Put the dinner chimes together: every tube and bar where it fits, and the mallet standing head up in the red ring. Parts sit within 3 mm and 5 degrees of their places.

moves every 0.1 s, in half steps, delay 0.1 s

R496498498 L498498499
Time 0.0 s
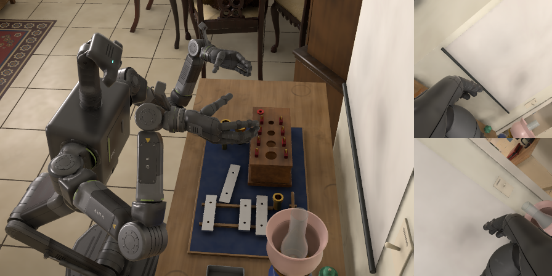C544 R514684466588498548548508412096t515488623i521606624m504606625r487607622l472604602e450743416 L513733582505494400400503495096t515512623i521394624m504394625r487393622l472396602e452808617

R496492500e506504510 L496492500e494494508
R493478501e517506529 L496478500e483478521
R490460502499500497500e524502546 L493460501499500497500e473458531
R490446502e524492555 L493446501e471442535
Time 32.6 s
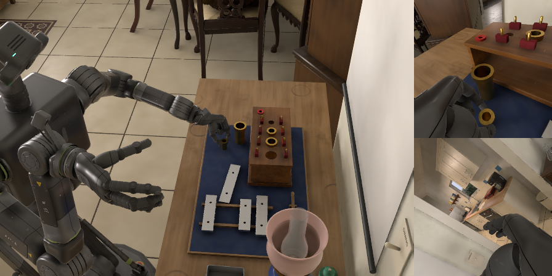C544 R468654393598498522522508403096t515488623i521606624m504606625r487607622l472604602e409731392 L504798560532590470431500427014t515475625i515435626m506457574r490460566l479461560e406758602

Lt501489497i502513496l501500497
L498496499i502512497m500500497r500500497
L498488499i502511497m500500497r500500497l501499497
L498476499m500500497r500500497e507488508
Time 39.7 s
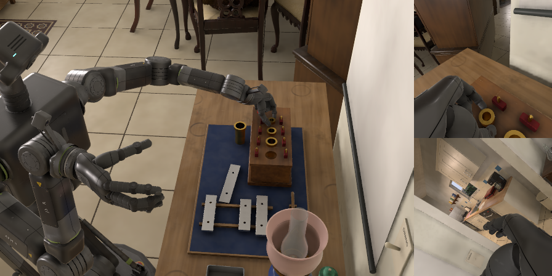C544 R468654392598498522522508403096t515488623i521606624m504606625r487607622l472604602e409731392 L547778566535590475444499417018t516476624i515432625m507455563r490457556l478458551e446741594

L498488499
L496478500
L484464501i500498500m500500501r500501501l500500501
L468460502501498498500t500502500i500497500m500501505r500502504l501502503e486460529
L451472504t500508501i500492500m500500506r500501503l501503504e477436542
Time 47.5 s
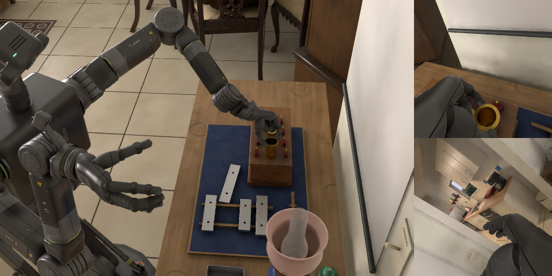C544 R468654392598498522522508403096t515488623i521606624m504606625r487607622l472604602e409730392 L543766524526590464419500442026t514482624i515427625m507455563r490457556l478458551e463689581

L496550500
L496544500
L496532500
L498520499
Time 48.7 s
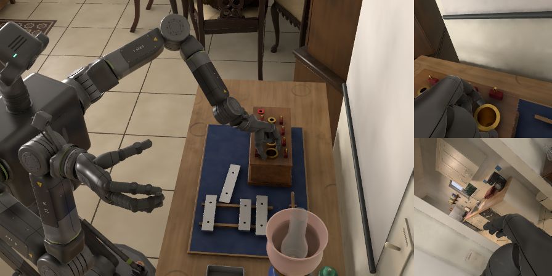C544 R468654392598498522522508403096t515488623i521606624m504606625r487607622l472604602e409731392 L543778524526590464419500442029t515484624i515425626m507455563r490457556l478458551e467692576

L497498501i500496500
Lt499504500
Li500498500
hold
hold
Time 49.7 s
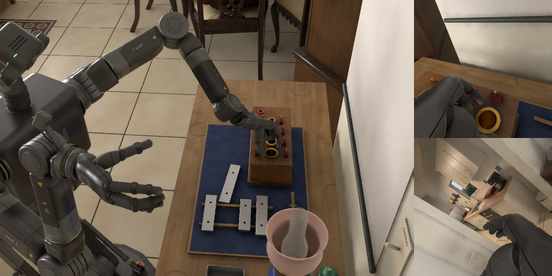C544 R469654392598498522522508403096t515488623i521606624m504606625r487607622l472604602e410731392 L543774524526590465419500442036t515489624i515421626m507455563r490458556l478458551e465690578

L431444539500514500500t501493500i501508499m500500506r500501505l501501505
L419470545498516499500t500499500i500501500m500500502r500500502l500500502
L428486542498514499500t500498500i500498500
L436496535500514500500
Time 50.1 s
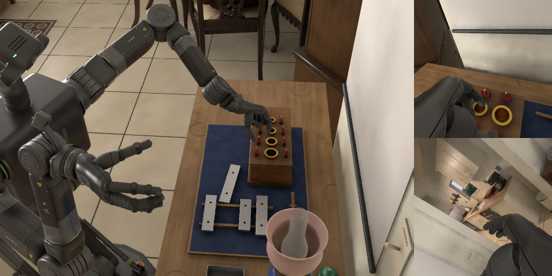C544 R468654392598498522522508403096t515488623i521606624m504606625r487607622l472604602e410730392 L533762530524590463415501447027t515484624i516426625m506456573r490460565l479461559e453693593

L436498529499514502500e417674568
L429500525499516502500e411700543
L425500529500518500500e406678522
L420504525500520500500
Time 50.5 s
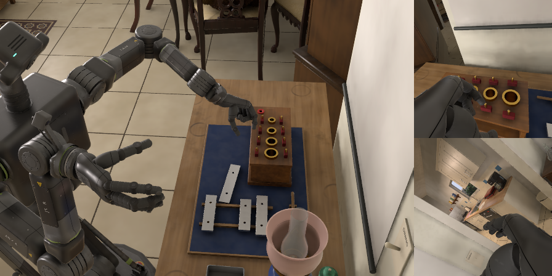C544 R468654392598498522522508403096t515488623i521606624m504606625r487607622l472604602e409731392 L520762536520589460410500455029t515484624i515423625m506457574r490460566l479461560e438722606

L407510503500526500500
L403518470500532500500
L416524431500534500500
L442528402498532499500e519486498
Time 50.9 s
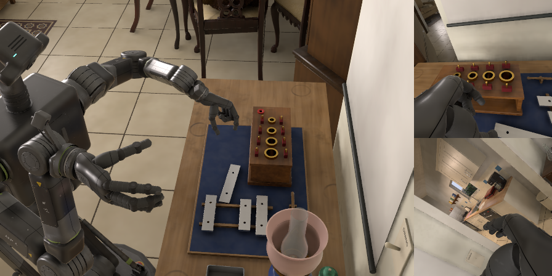C544 R468654393598498522522508403096t515488623i521606624m504606625r487607622l472604602e410731392 L504764537514589457404500470029t515484624i515423625m506457574r490460566l479461560e422742607

L465528386497528501500
L479528389497522501500
L487524402499518502500e587446479
L489520419500514500500e565494468
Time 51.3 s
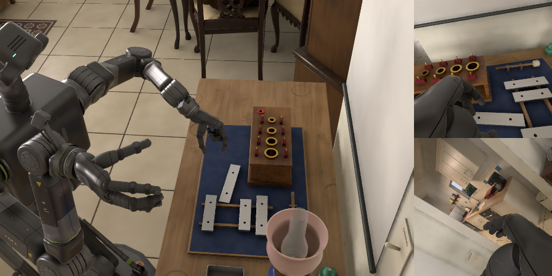C544 R468654393598498522522508403096t515488623i521606624m504606625r487607622l472604602e410730392 L495770518505589454401500489029t515484624i515423625m506457574r490460566l479461560e430737606

L489516428498514499500e538556454
L488522418497514501500e528602436
L486530399497518501500e531614415
L486544390500520500500e529604407
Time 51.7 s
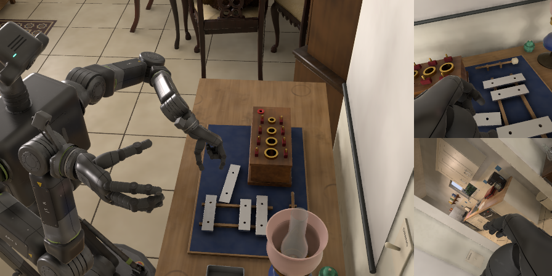C544 R468654393598498522522508403096t515488623i521606624m504606625r487607622l472604602e410731392 L492774503501589454400500498029t515484624i515423625m506457574r490460566l479461560e440743598

L487566402501518498500e513586420
L488582429501514498500
L493590465
L496578491
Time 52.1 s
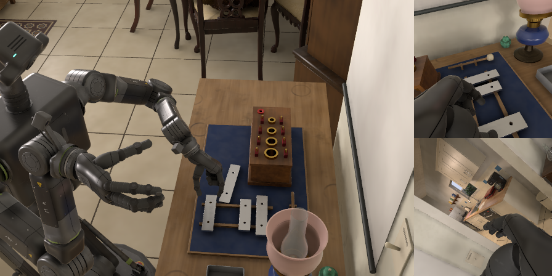C544 R468654392598498522522508403096t515488623i521606624m504606625r487607622l472604602e410731392 L490785484495589454401500510029t515484624i515423625m506457574r490460566l479461560e443761583

L496556503
L496532503
hold
hold
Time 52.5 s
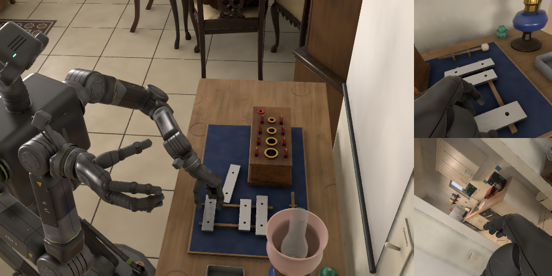C544 R468654393598498522522508403096t515488623i521606624m504606625r487607622l472604602e410730392 L490797483495589454401500511029t515484624i515423625m506457574r490460566l479461560e439765582

hold
hold
L498508499
L499518497497500501500
L499526497
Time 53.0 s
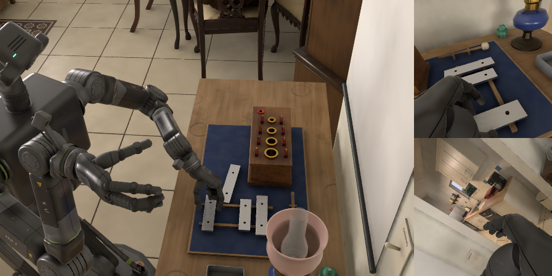C544 R468654392598498522522508403096t515488623i521606624m504606625r487607622l472604602e410730392 L490798483495589454401500511029t515484624i515423625m506457574r490460566l479461560e439765582

L498524499
hold
L498506499
hold
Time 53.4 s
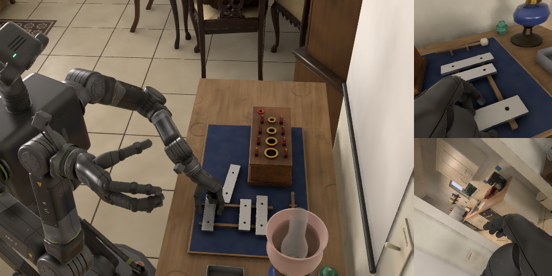C544 R468654392598498522522508403096t515488623i521606624m504606625r487607622l472604602e410731392 L490803483495588453401500511029t515484624i515423625m506457574r490460566l479461560e437767582

Lt500498500i500503500
Lt500495500i500505500
hold
Lt500496500i500505500
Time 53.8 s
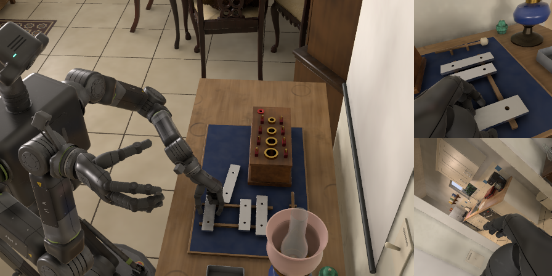C544 R468654392598498522522508403096t515488623i521606624m504606625r487607622l472604602e410730392 L490803483495588453401500511024t515481624i515426625m506457574r490460566l479461560e437767581

Lt500496500i500505500
Li500505500
Lt500501500i500501500
Lt500495499i500505499m500500499r500500499l500500499
Lt501489498i501511497m500500497r500500497l501500497
Lt501485497i501514496
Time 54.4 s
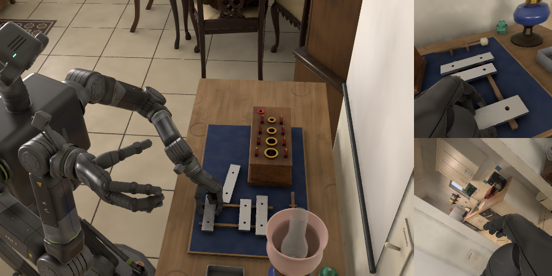C544 R468654392598498522522508403096t515488623i521606624m504606625r487607622l472604602e410730392 L490803483495588453401500511020t515478624i515430626m506457574r490460566l479461560e437767581

L497496501m500500497r500500497l501499497
L498486499t501485497i502514497m500500497r500500497l501500497
L498474499m500500497l500500498
L498456499m500500497r500500497l500500498
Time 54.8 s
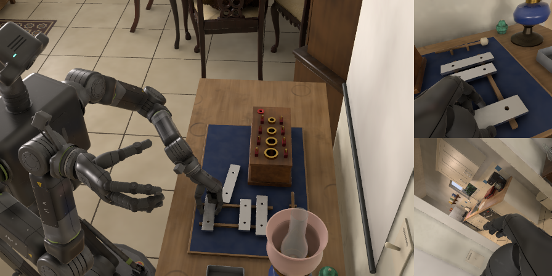C544 R468654392598498522522508403096t515488623i521606624m504606625r487607622l472604602e410730392 L490803483495588453401500511018t515477624i515431625m506457570r490460562l479460556e437767581

L497444501t501486497m500500497l500500498
L498448499m500500497r500499497l500499498
L498460499
L498478499m500500497r500499498l500499498
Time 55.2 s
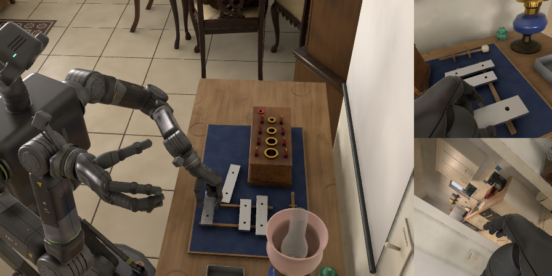C544 R468654392598498522522508403096t515488623i521606624m504606625r487607622l472604602e410730393 L490794483495588453401500511018t515477624i516431625m506456566r490460559l479460553e439765582

hold
hold
Lm500498499r499499499l500499499
hold
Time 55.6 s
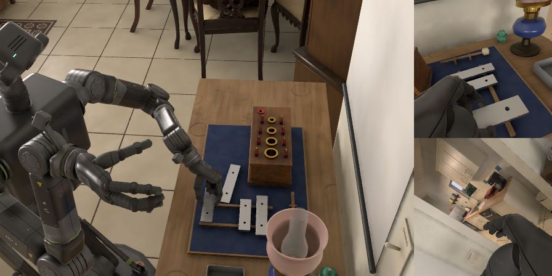C544 R468654392598498522522508403096t515488623i521606624m504606625r487607622l472604602e410731393 L490792483495588453401500511018t515477624i516431625m506455563r490458556l478459551e440764582

L498492499500496500500
L498482499500492500500
L501464503500482500500e508504488
L504448509500470500500e513506479
L509438518500460500500e515508474
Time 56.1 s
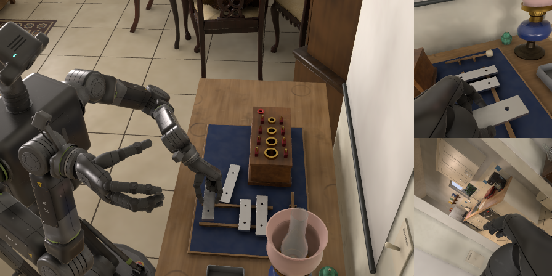C544 R468654392598498522522508403096t515488623i521606624m504606625r487607622l472604602e410730393 L490788484498588453400500504019t515477624i516431625m506455563r490458556l478458551e441764581

L518438527500456500500
L528442538500456500500
L537448547500456500500
L544456560502456501500
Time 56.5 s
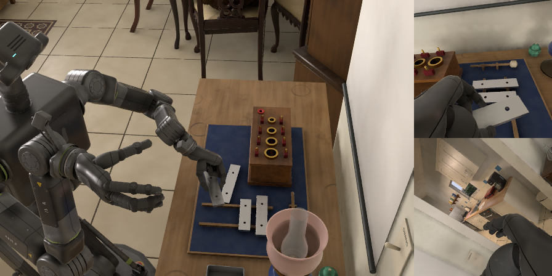C544 R468654392598498522522508403096t515488623i521606624m504606625r487607622l472604602e409730393 L495777489511588454403500476019t515477624i516431625m506455563r490458556l478458551e444766576

L555462570502456501500
L562470578500456500500
L563476581501456498500e511484510
L563480581501454498500e512482508
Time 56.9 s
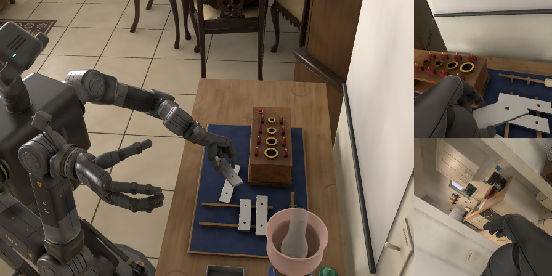C544 R468654392598498522522508403096t515488623i521606624m504606625r487607622l472604602e409730393 L506771503524588459414499449019t515477624i516431625m506455563r490458556l478458551e446764575

L562482578500456500500t502486497r500499499e514484503
L560482577500456500500e515488496
L562482578502454501500e519488494
L562482578503456499500
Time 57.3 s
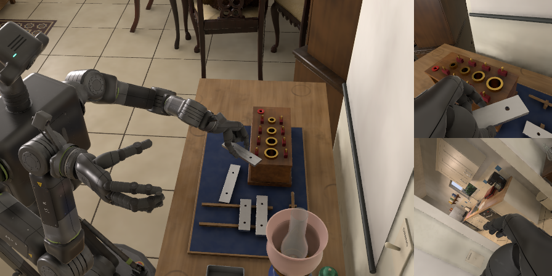C544 R468654392598498522522508403096t515488623i521606624m504606625r487607622l472604602e409731392 L519768518534588467432499426019t515477624i516431625m506455563r490457556l478458551e448761576

L563480579501458498500
L566482582500460500500
L571480587500460500500
L571484587500460500500e528476489
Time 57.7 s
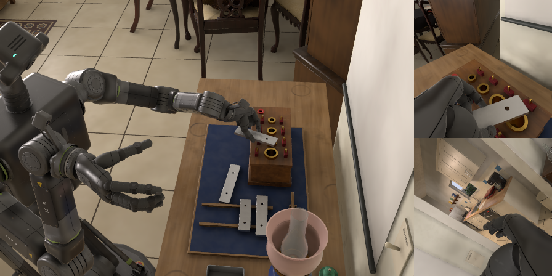C544 R468654392598498522522508403096t515488623i521606624m504606625r487607622l472604602e409730393 L532765534541588478455499411019t515477624i516431625m506455563r490457556l478458551e452759574

L563488579501458498500e530476484
L551498564501458498500
L533510541501462498500
L518520522500472500500
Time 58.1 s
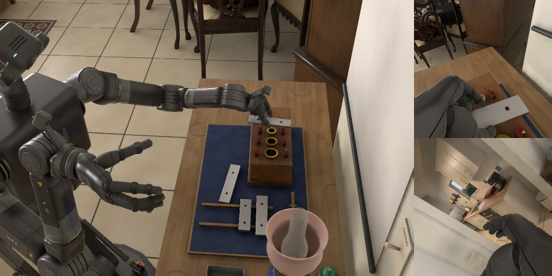C544 R468654392598498522522508403096t515488623i521606624m504606625r487607622l472604602e409731392 L544764549546588490480499402019t515477624i516431625m506455563r490457556l478458551e458755571

L507526508
L499522502
L496512500501498498500
hold
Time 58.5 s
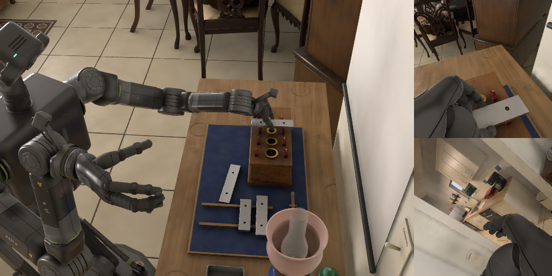C544 R468654392598498522522508403096t515488623i521606624m504606625r487607622l472604602e409730392 L546770551546588494490499401019t515477624i516431625m506455563r490457556l478458551e459756568

hold
hold
L498502499502502501500
L496508498
L496512498503502499500
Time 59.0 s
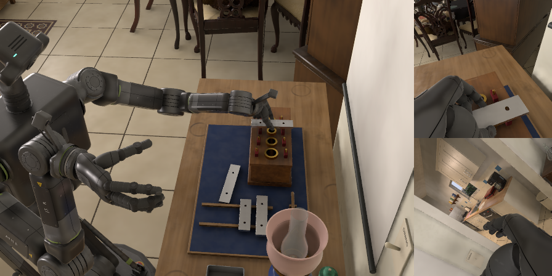C544 R468654392598498522522508403096t515488623i521606624m504606625r487607622l472604602e409730392 L546770551547588495490499400019t515477624i516431625m506455563r490457556l478458551e459756568

L496514498501502498500
L498514499
L497516501
hold
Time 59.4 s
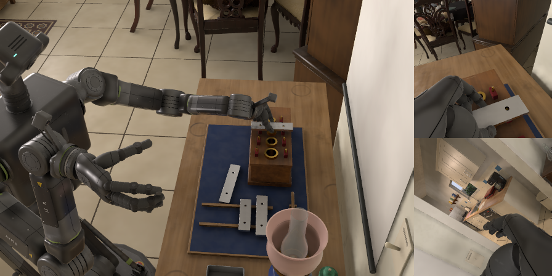C544 R468654392598498522522508403096t515488623i521606624m504606625r487607622l472604602e409730392 L546773551547588495489500401019t515477624i516431625m506455563r490457556l478458551e457758568

L496502498t502489498i501510498
Lt501496499i500503499
Lt500501500i500499500
Li500499500
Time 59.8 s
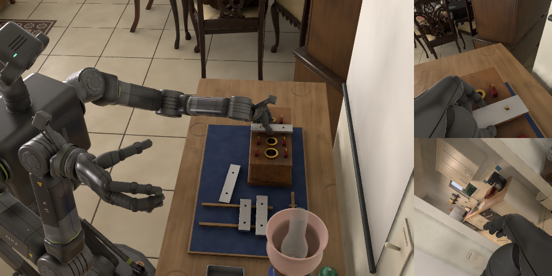C544 R468654392598498522522508403096t515488623i521606624m504606625r487607622l472604602e409730392 L546775551547588495489500401019t516477624i515430626m506455563r490457556l478458551e457758568

Lt500502500i501499500
Lt500502500i501498500
Lt500504500i500497500
Lt500502500m500500501r500500501l500500501
Li499498500m500501505r500501504l500501504
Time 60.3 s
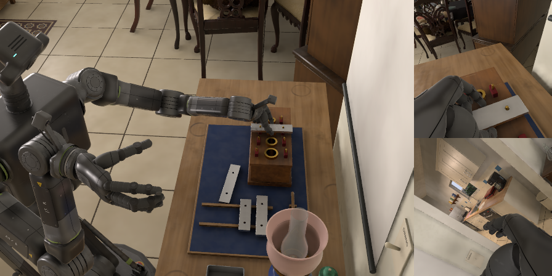C544 R468654392598498522522508403096t515488623i521606624m504606625r487607622l472604602e409730392 L546775551547588495489500401025t515481624i516427626m506455563r490457556l478458551e457758568

Lm500502507r500503505l501503504
Lm500502508r500502506l500501504
Lm500500506r500500504l500500502
Lm500500504r500500504l501500502
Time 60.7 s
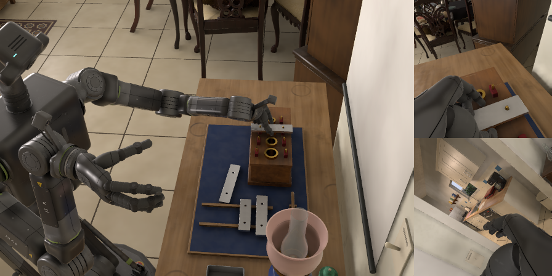C544 R468654392598498522522508403096t515488623i521606624m504606625r487607622l472604602e409731392 L546775551547588495489500401025t515481624i515425626m506457571r490460562l478460555e457758568

Lr500500502l501500502
Lr500500502
Lm500500501r500500502l500500502
L498490499
L498478499
L498468499500508500500l501500501
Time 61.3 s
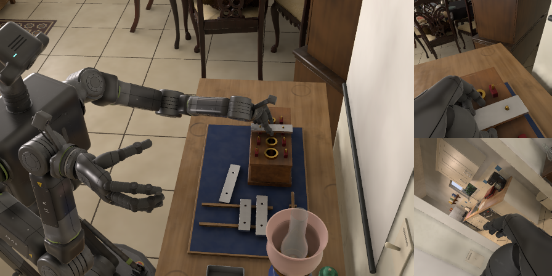C544 R468654392598498522522508403096t515488623i521606624m504606625r487607622l472604602e410731392 L546775551547588495489500401025t515481624i515425626m506457574r490460566l478460559e457758568

L496464498500520500500
L495470493500532500500t500499500i500501500e489484539
L495480484500540500500
L491490469500542500500
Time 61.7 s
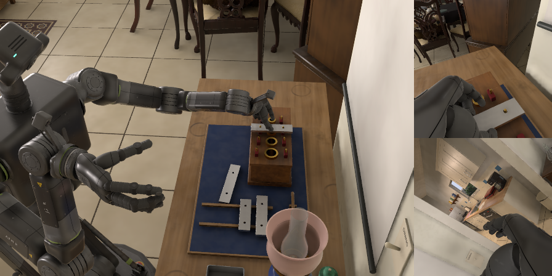C544 R468654392598498522522508403096t515488623i521606624m504606625r487607622l472604602e410731392 L545769550546588490478500402025t515481624i515425626m506457574r490460566l479460559e457756572

L488498452500544500500
L486500435500544500500
L482504419500544500500
L481508408500542500500
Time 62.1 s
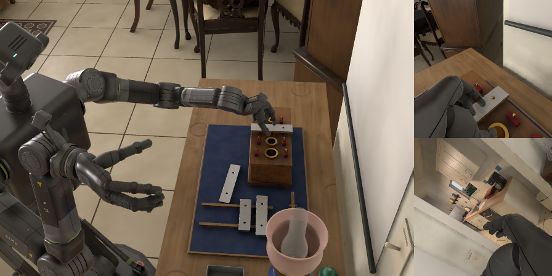C544 R468654392598498522522508403096t515488623i521606624m504606625r487607622l472604602e410731392 L544769542541588478452500412024t515481624i515426626m506457574r490460566l479460559e454755576

L481510403500540500500
L481510408500540500500e503508486
L483508418498540499500e502504492
L484510425498542499500e500502496
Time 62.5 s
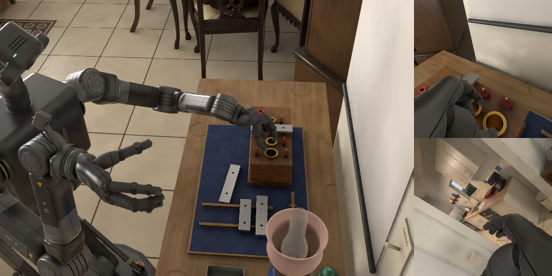C544 R468654392598498522522508403096t515488623i521606624m504606625r487607622l472604602e409731392 L541771524533589468430500428024t515481624i515426626m506457574r490460566l479460559e454758573

L485508428498542499500e501502494
L485508428500544500500
L487506428500542500500
L485510423500542500500
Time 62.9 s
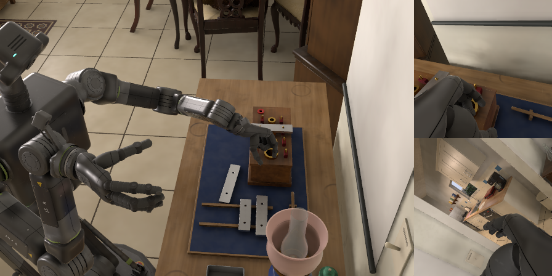C544 R468654392598498522522508403096t515488623i521606624m504606625r487607622l472604602e409730392 L538773510523588459413500450024t515481624i515426626m506457574r490460566l479460559e454758572

L484512416498542499500
L483516413500544500500
L485518419500542500500
L487522428500542500500
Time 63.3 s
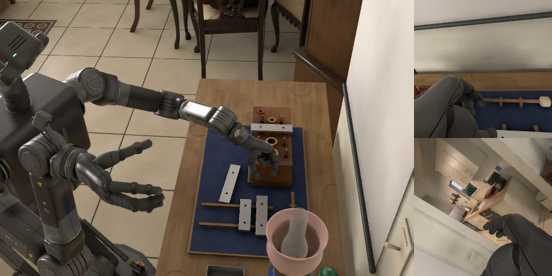C544 R468654392598498522522508403096t515488623i521606624m504606625r487607622l472604602e409731392 L535776494511588455403500476024t515481624i515426626m506457574r490460566l479460559e456759567

L489524441498542499500
L490530453498538499500
L492544462500528500500
L494560472500518500500
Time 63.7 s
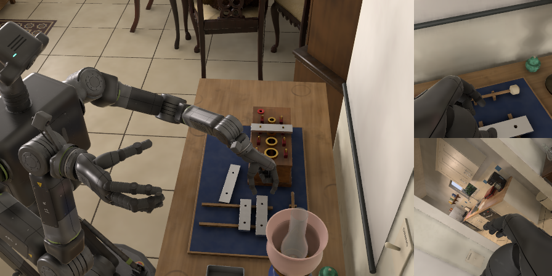C544 R468654392598498522522508403096t515488623i521606624m504606625r487607622l472604602e409730392 L533781482498588453400500503024t515481624i515426626m506457574r490460566l479460559e458760563

L496572485
L496568496
L497550501
L497528501
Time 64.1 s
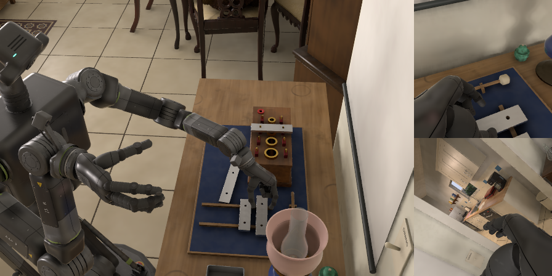C544 R468654392598498522522508403096t515488623i521606624m504606625r487607622l472604602e409730393 L532794479494588454401499511024t515481624i515426626m506457574r490460566l479460559e456763561

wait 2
L498498499
hold
L498500499
L498508499
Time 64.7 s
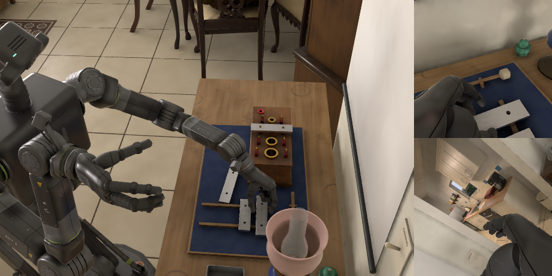C544 R468654392598498522522508403096t515488623i521606624m504606625r487607622l472604602e409730393 L532798479494588453401500511024t515481624i515426626m506457574r490460566l479460559e455765560

L498518499
L498526499
L500524500499500497500
L498516499
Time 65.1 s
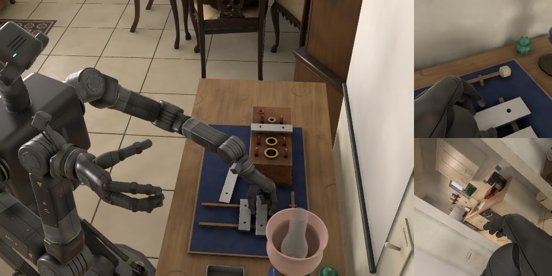C544 R468654392598498522522508403096t515488623i521606624m504606625r487607622l472604602e409730393 L532801479494588453401500511024t515481624i515426626m506457574r490460566l479460559e454766560

hold
hold
L497498501t500497500i500503500
Lt500495500i500505500
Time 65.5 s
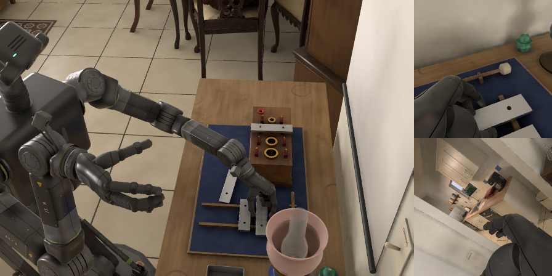C544 R468654392598498522522508403096t515488623i521606624m504606625r487607622l472604602e409730393 L532803479495588453401501511024t515480624i515426626m506457574r490460566l479460559e453767559

Li500505500
Lt500501500i500506500
Lt500497499i500504499
Lt500491498i501509498m500500498r500500498l500500498
Lt501484497i502512497m500500497r500500497
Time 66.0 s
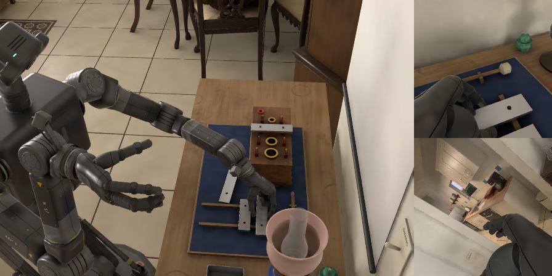C544 R468654392598498522522508403096t515488623i521606624m504606625r487607622l472604602e409730393 L532803479495588453401501511020t515479624i515431626m506457574r490460566l479460559e453767560

Lt501484497i502513497m500500497l500500497
L498494499i501514497m500500497r500500497
L498486499i501514496m500500497r500500497l501499498
L498474499m500500497r500500497l501499498e511488505
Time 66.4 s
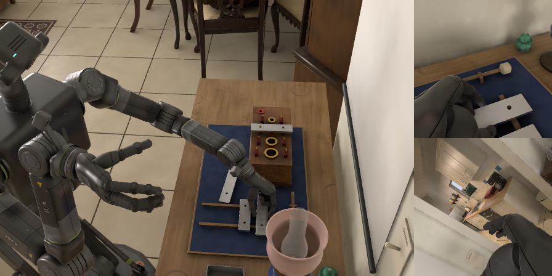C544 R468654392598498522522508403096t515488623i521606624m504606625r487607622l472604602e409730393 L532803479495588453401501511018t515476624i516431626m506457571r490460563l479460556e453767560

L498456499m500500497r500500497l500499498
L498444499
L498444499500500500500m500500497r500499497l500500498
L498458499
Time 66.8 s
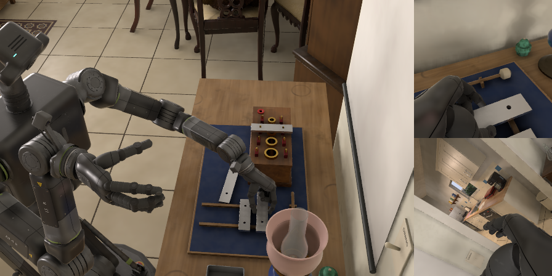C544 R468654392598498522522508403096t515488623i521606624m504606625r487607622l472604602e409730392 L532797479495588453401501511018t515477624i515431625m506457567r490460560l479459554e455764561

L496476498m500500497r500499498l500499498
hold
Lm500499498r500499499l500499499
hold
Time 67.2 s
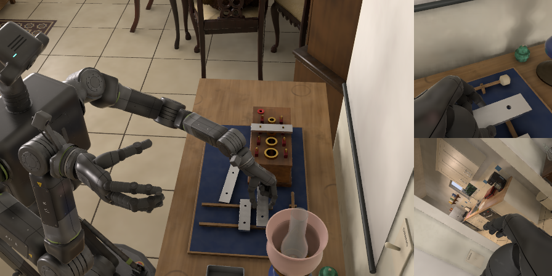C544 R468654392598498522522508403096t515488623i521606624m504606625r487607622l472604602e409730393 L532792479495588453401500511018t515477624i515431625m506457564r490459557l478458552e456763561

hold
L497488501500494500500m500499500r499499499
L497478501500486500500
L496462504500474500500
L496452509500464500500
